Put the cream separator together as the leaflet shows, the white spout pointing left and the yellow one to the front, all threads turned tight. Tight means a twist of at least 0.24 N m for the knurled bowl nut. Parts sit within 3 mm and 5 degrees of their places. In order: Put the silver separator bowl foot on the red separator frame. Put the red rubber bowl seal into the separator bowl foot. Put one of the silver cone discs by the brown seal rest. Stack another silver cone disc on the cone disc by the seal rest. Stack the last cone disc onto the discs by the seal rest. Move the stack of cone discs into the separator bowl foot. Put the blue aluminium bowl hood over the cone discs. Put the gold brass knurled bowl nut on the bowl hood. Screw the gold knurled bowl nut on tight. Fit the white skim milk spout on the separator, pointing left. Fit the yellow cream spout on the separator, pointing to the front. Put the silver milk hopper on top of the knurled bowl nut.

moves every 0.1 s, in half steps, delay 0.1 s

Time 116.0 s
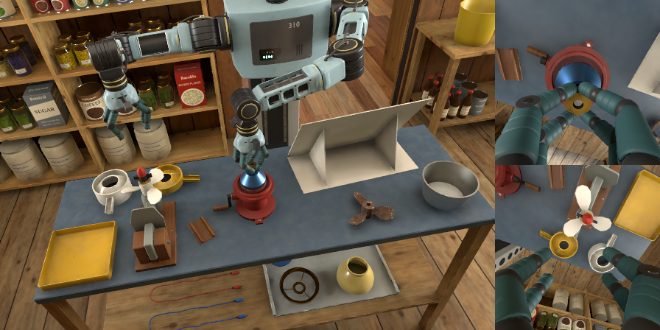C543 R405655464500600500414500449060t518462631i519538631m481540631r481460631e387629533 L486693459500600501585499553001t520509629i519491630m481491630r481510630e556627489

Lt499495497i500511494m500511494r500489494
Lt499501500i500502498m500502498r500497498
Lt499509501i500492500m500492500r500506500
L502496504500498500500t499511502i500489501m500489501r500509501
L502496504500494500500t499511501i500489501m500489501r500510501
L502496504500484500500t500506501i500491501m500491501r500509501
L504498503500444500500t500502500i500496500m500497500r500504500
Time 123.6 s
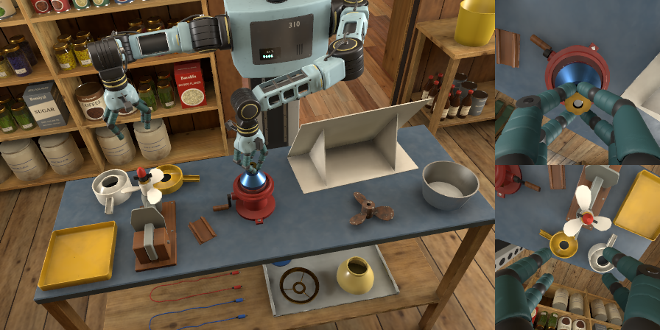C543 R405655464500600500414500449060t518462631i519538631m481540631r481460631e387629533 L486693459500600501576499565000t520507630i519491631m481491631r481511631e556627489

hold
L502498504500502500500
hold
Lt499491496m500515493
Lt499496497i500509495m500509495r500491495
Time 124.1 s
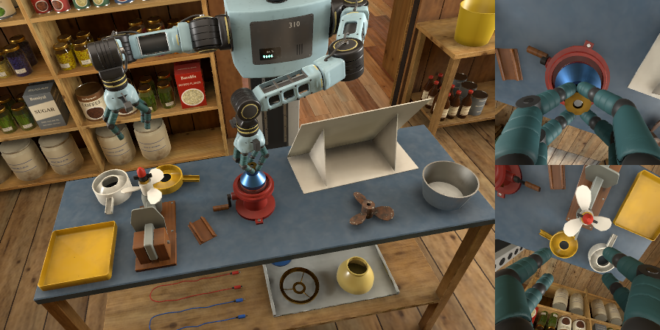C543 R405655464500600500414500449060t518462631i519538631m481540631r481460631e387629533 L486693459500600501584499554000t520507630i519491631m481491631r481511631e556627489

Lt499506500i500498499m500498499r500501499
L502498504500498500500t499512501i500490500m500490500r500508500
Lt499513501i500489501m500489501r500509501
L503496505500496500500t499511501i500489501m500489501r500509501
L504496503500486500500t500505500i500494500m500494500r500505500
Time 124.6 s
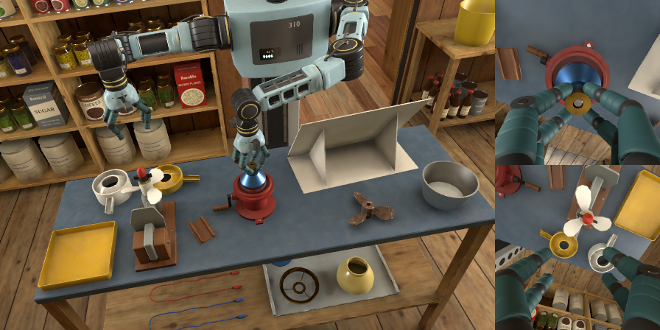C543 R405655464500600500414500449060t518462631i519538631m481540631r481460631e387629533 L486693459500600501584499555020t519519631i519483631m481483631r481518631e556627489

L504498503500446500500t500501500i500498500m500498500r500502500
L503498501499400498500t500499500
L502498504499368498500i500501500m500501500r500499500
L502498504499354498500t500499500
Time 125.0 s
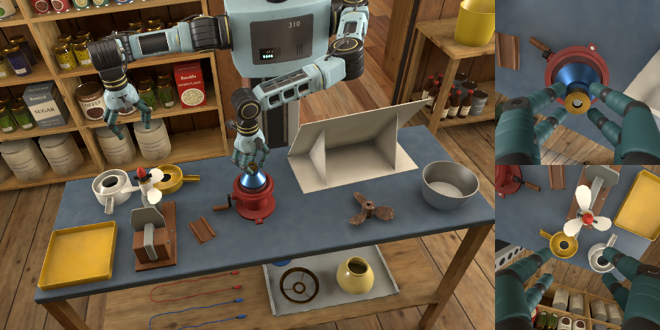C543 R405655464500600500414500449060t518462631i519538631m481540631r481460631e387629533 L486693459500600501566499575026t519521631i519479631m481479631r481521631e556627489

L502498504499350498500
L504500503499350498500
L504500503499350498500
L504498503500350500500
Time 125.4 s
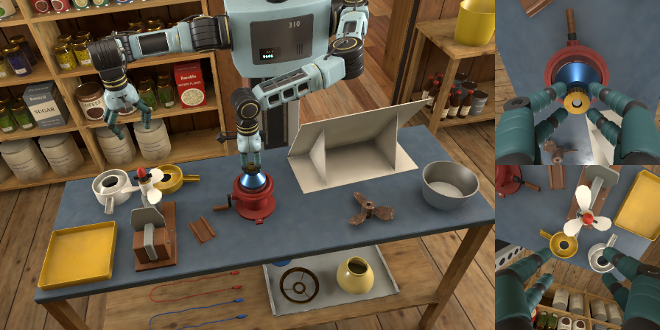C543 R405655464500600500414500449060t518462631i519538631m481540631r481460631e387629533 L486693459500600501486499599025t519520631i519480631m481480631r481520631e556627489

L501498502500350500500
L501498502499350498500
L502498504501350497500
L502498504501350497500
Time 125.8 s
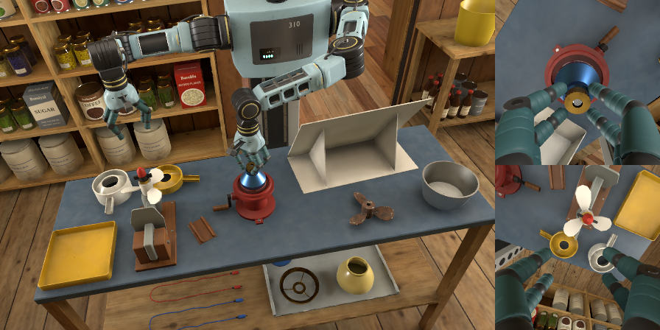C543 R405655464500600500414500449060t518462631i519538631m481540631r481460631e387629533 L486693459500600501414499552025t519520631i519480631m481480631r481520631e556626489

L502498504499350498500
L502500504499350498500
L502500504499350498500
Re499498498 L504498503501350497500e492488502
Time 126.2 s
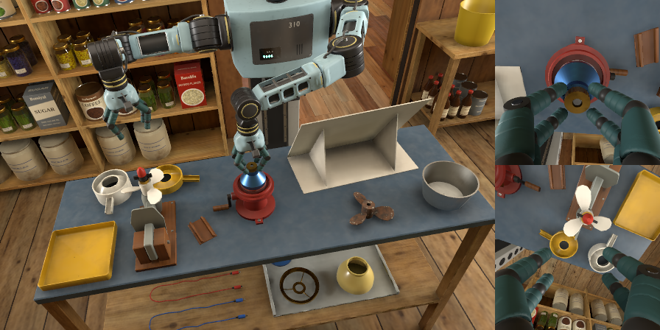C543 R405655464500600500414500449060t518462631i519538631m481540631r481460631e387629533 L486693459500600501406500466025t519520631i519480631m481480631r481520631e556625489

L503498501501350497500
L501498502501348497500
L502498504499348498500
L502498504499350498500
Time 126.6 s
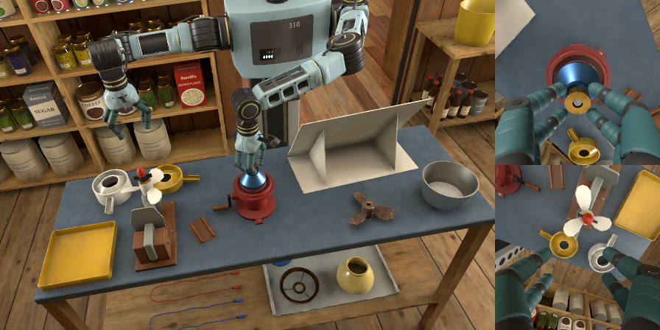C543 R405655464500600500414500449060t518462631i519538631m481540631r481460631e387629533 L486693459500600502478502403025t519520631i519480631m481480631r481520631e555623489

L502498504499350498500
L504500503501350497500
L504498503501350497500
L502498504501350497500
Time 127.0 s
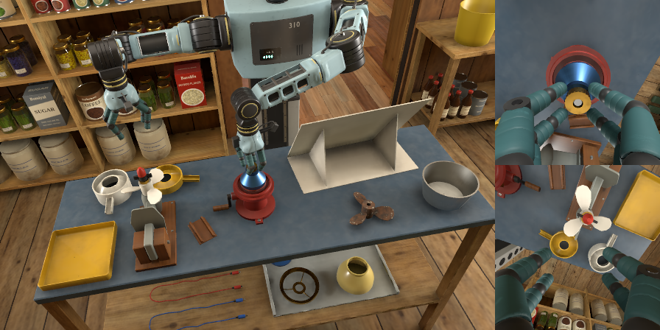C543 R405655464500600500414500449060t518462631i519538631m481540631r481460631e387629533 L486693459500600501552501415025t519520631i519480631m481480631r481520631e555622489

L502498504499350498500
L502500504499358498500
L502498504500400500500
L501498502500446500500
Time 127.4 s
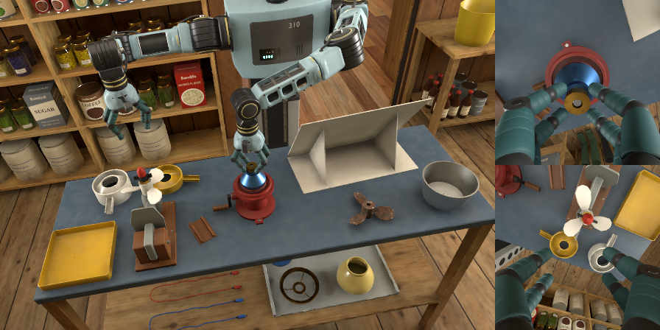C543 R405655464500600500414500449060t518462631i519538631m481540631r481460631e387629533 L486693459500600501599500486025t519520631i519480631m481480631r481520631e554620490

hold
hold
hold
hold
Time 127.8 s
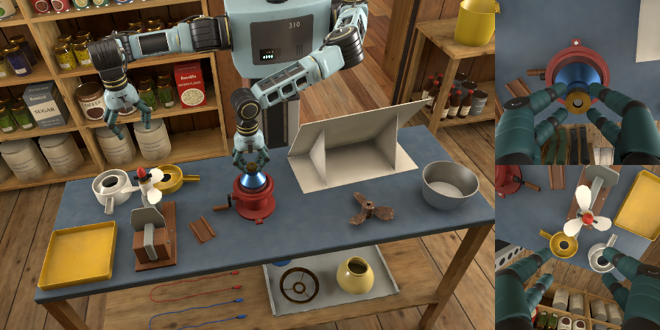C543 R405655464500600500414500449060t518462631i519538631m481540631r481460631e387629533 L486693459500600502600500510025t519520631i519480631m481480631r481520631e554620490

L504500503t500495500i500505500m500505500r500496500
hold
Lt500495500i500505500r500496500
Lt500495500i500505500m500505500r500496500
L502498504500502500500t500495500i500505500m500505500r500496500
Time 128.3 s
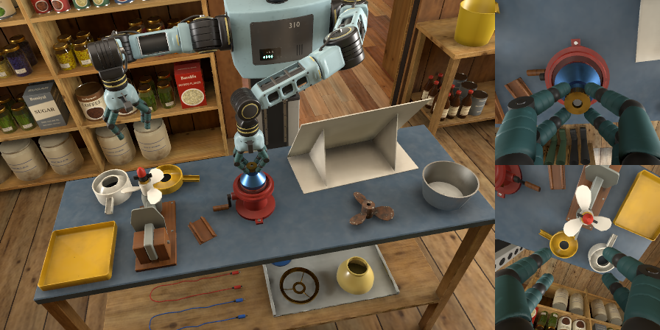C543 R405655464500600500414500449060t518462631i519538631m481540631r481460631e387629533 L486693459500600502600500509015t519515631i519484631m481484631r481516631e554620490

L502498504500510500500t500495500i500505500r500496500
L502498504499550503500t500495500i500505500m500505500r500496500
L504500503499596503500t500494500i500501500m500506500r500496500
L504500503499630503500t500494500m500501500r500501500
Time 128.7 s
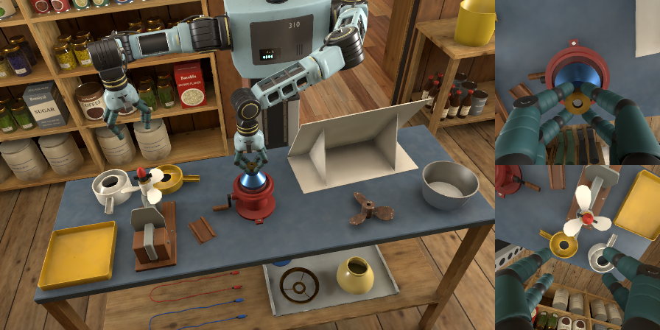C543 R405655464500600500414500449060t518462631i519538631m481540631r481460631e387629533 L486693459500600501600500494007t519511632i519488632m481487632r481513631e554620490

L502500504498644501500t500497499i500503499m500503499r500499499
L502500504501648502500t499495497i500510496m500509496r500493497
L501500502501648502500t499492495i500516493m500515493r500486494
L501500502501648502500t499490494i500518491m500518491r500482492
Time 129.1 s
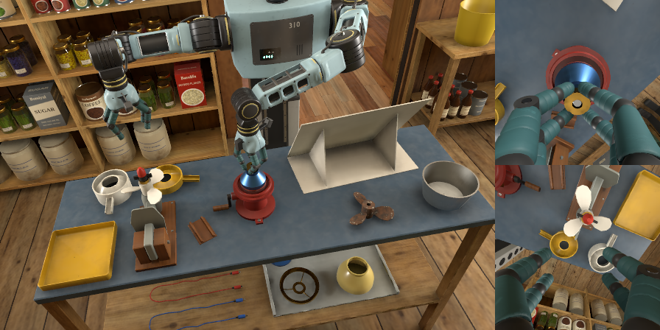C543 R405655464500600500414500449060t518462631i519538631m481540631r481460631e387629533 L486693459500600502562501422002t519508631i519490631m481488632r481513631e555622489

L501498502499648503500i500516493r500483493
L502498504499648503500t499492496
L502496504499642503500m500516493
L502496504499616503500i500514493
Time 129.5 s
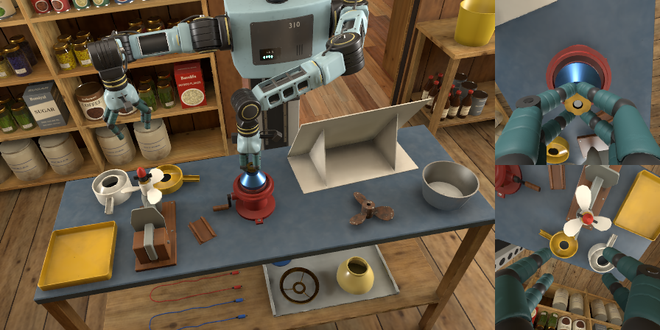C543 R405655464500600500414500449060t518462631i519538631m481540631r481460631e387629533 L486693459500600502480502402000t520506629i519492630m481490630r481511630e555623489

L501496502499584503500
L502496504498560501500
L502496504498550501500
L502498504498546501500
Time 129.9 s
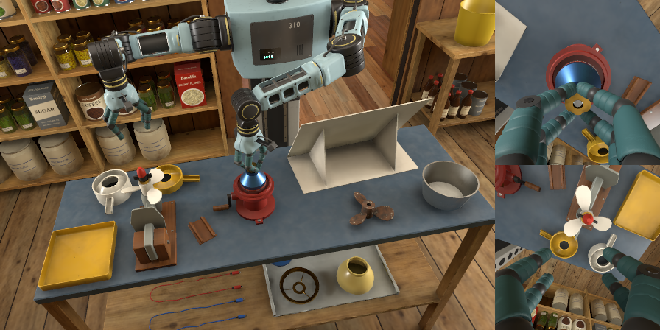C543 R405655464500600500414500449060t518462631i519538631m481540631r481460631e387629533 L486693459500600501432501426000t520506629i519492630m481491631r481511631e556624489

L501498502501546502500
L501496502501546502500
L501496502500546500500
L502496504498546501500
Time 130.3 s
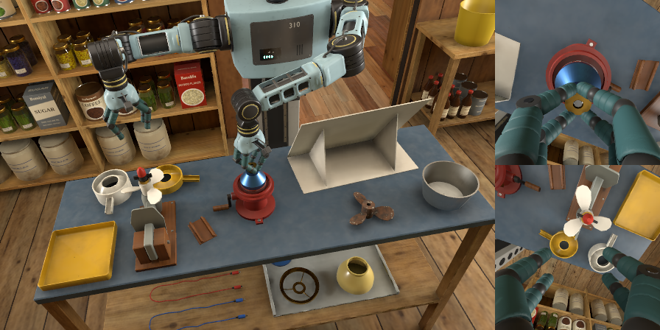C543 R405655464500600500414500449060t518462631i519538631m481540631r481460631e387629533 L487693459500600502417501445000t520506629i519492630m481491631r481511631e556625489

L502496504498546501500
L502496504499548503500
L502496504501548502500
L502496504501546502500
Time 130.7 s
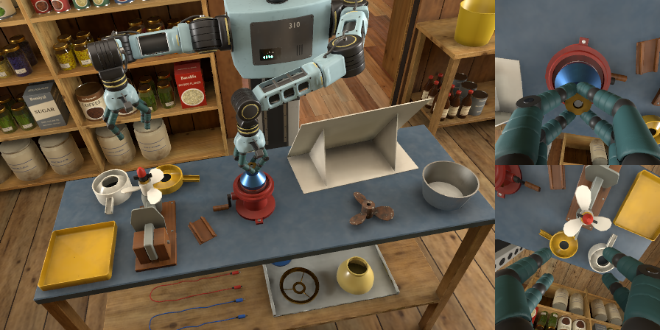C543 R405655464500600500414500449060t518462631i519538631m481540631r481460631e387629533 L487693459500600501405500470000t520506629i519492630m481491631r481511631e556625489

L500496504500546500500
L500496504498546501500
L500496504498546501500
L502496504501546502500
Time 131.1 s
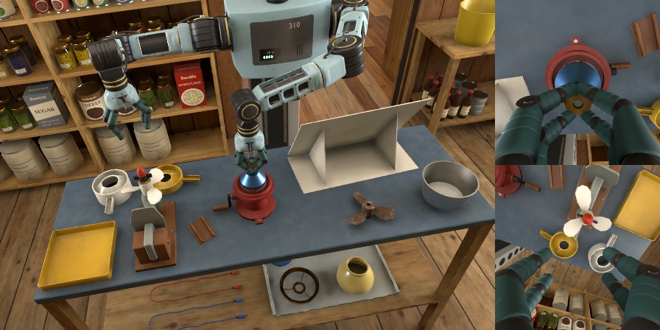C543 R405655464500600500414500449060t518462631i519538631m481540631r481460631e387629533 L487693459500600501400500497000t520506629i519492630m481491631r481511631e556625489

L502496504501546502500
L502496504500548500500
L502496504498548501500
L500496504498546501500
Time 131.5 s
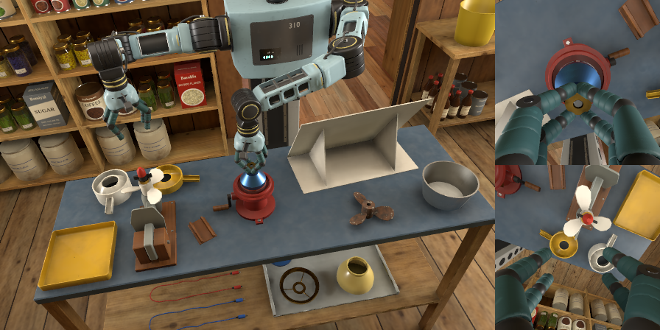C543 R405655464500600500414500449060t518462631i519538631m481540631r481460631e387629533 L486693459500600502403500524000t520506629i519492630m481491631r481511631e556626489

L502496504501546502500
L502496504501546502500
L502496504500546500500
L502496504500546500500
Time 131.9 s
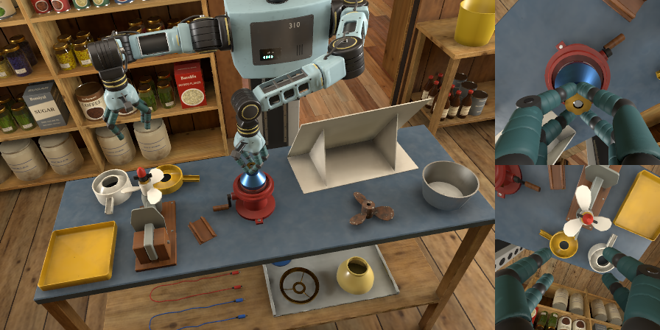C543 R405655464500600500414500449060t518462631i519538631m481540631r481460631e387629533 L486693459500600502413499550000t520506629i519492630m481491631r481511631e556626489

L503496505500546500500
L503496505501548502500
L503496505501548502500
L503496505499546503500
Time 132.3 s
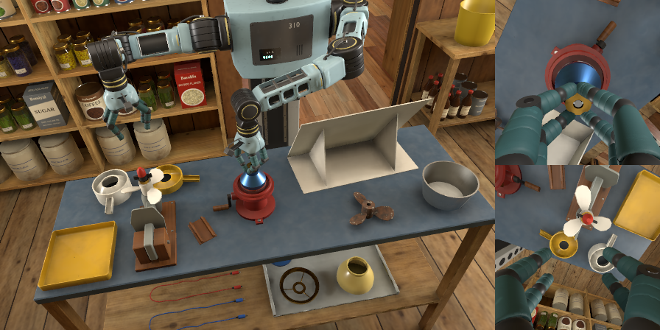C543 R404655464500600500414500449060t518462631i519538631m481540631r481460631e387629533 L486693458500600502433499574000t520506629i519492630m481491631r481511631e556626489

L503496505498546501500
L503496505500546500500
L503496505500546500500
L503496505501546502500
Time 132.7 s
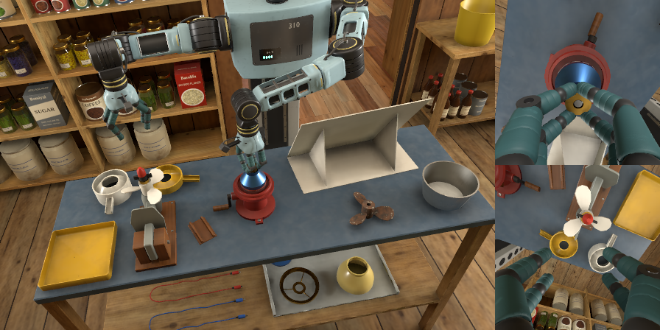C543 R404655464500600500414500449060t518462631i519538631m481540631r481460631e387629533 L486693458500600501456499590000t520506629i519492630m481491631r481511631e556626489

L503496505501546502500
L503496505501548502500
L503496505500548500500
L503496505498548501500
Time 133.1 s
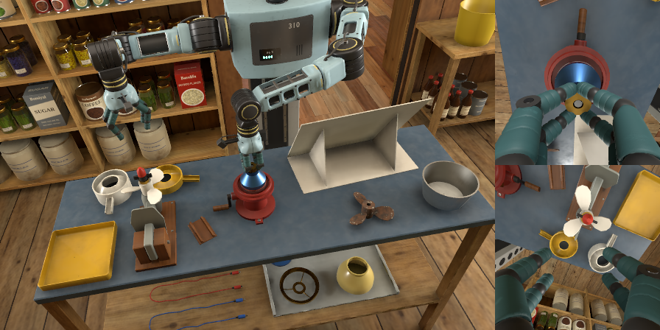C543 R405655464500600500414500449060t518462631i519538631m481540631r481460631e387629533 L486693458500600502479498598000t520506629i519492630m481491631r481511631e556627489

L503496505498546501500
L503496505500546500500
L503496505500546500500
L503496505501546502500
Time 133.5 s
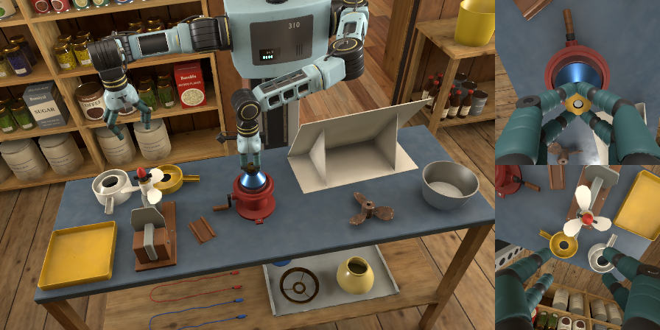C543 R405655464500600500414500449060t518462631i519538631m481540631r481460631e387629533 L486693459500600501509499600000t520505629i519492630m481491631r481511631e556627489

L503496505501548502500
L503496505501548502500
L503496505500546500500
L503496505498532501500
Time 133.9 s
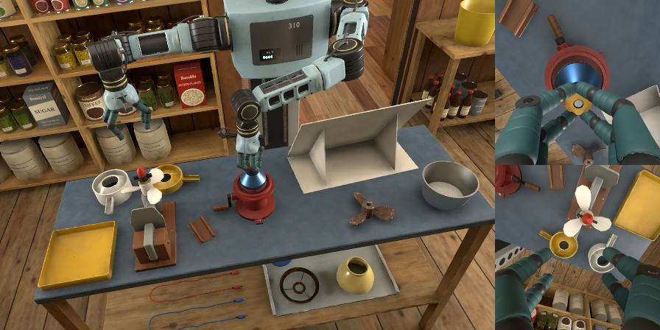C543 R405655464500600500414500449060t518462631i519538631m481540631r481460631e387629533 L486693458500600502533498594000t520504629i519491630m481493630r481511631e556627489

hold
hold
L503496505500502500500
hold
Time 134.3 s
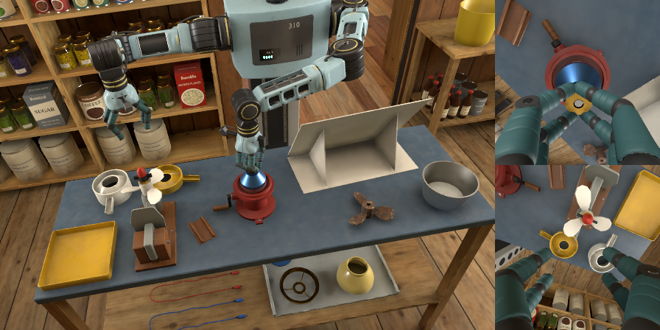C543 R404655464500600500414500449060t518462631i519538631m481540631r481460631e387629533 L486693458500600501543499590000t521504629i519491630m481494630r481511631e556627489

hold
Lt499497498i500513494m500510494r500487494
Lt499504501i500504498m500501498r500496498
Lt499513502i500493500m500490500r500506500
L503496505500498500500t498516502i500489500m500487501r500509500
L504494507500496500500t498516502i500489500m500486501r500510500
L503496505500486500500t498509501i500490501m500489501
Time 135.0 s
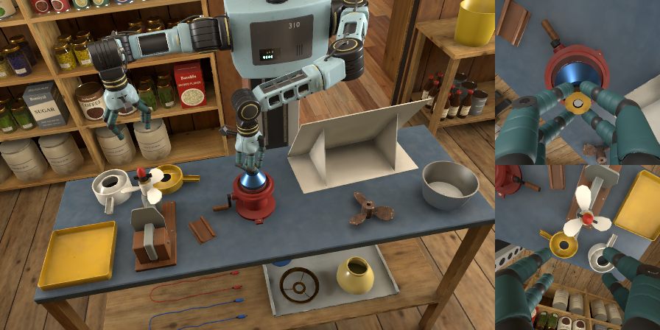C543 R405655464500600500414500449060t518462631i519538631m481540631r481460631e387629533 L486693459500600501542499591016t520516631i519484630m481485630r481516631e556627489

L502496504500450500500t499503501i500496501m500495501r500503501
L501498502500408500500t499499500i500500501m500499500
L504498503499378498500m500502500r500499500
L504498503499364498500r500499500
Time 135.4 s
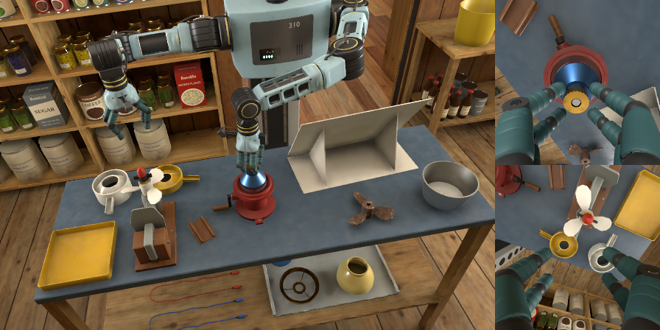C543 R405655464500600500414500449060t518462631i519538631m481540631r481460631e387629533 L486693459500600502519498598027t519521631i519478631m481478631r481521631e556627489

L502498504499362498500
L502498504499362498500
L502500504499362498500
L502500504499362498500
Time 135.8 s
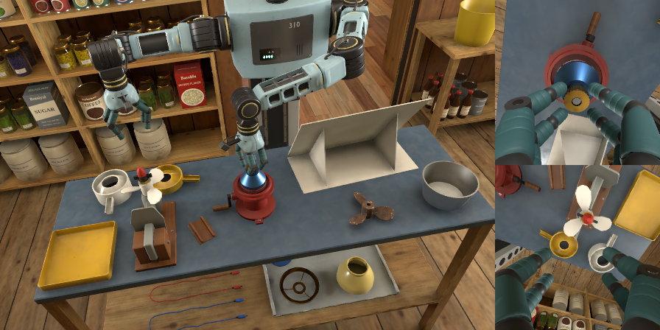C543 R405655464500600500414500449060t518462631i519538631m481540631r481460631e387629533 L486693459500600501435499576024t518520631i519480632m481480631r481520631e556626489

L502498504500360500500
L502498504500368500500
L504498503502406499500
hold
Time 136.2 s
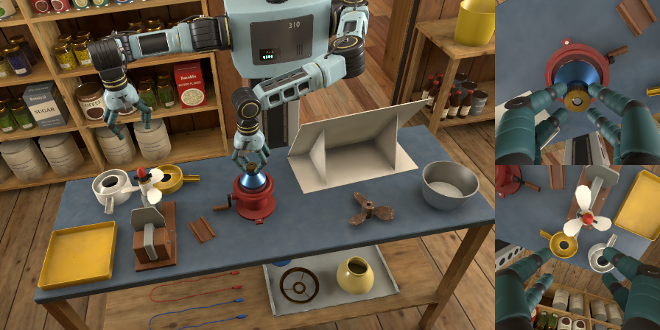C543 R405655464500600500414500449060t518462631i519538631m481540631r481460631e387629533 L486693459500600501400500506024t518520631i519480632m481480631r481520631e556626489

hold
hold
hold
L500500500t500495500i500506500m500505500r500495500
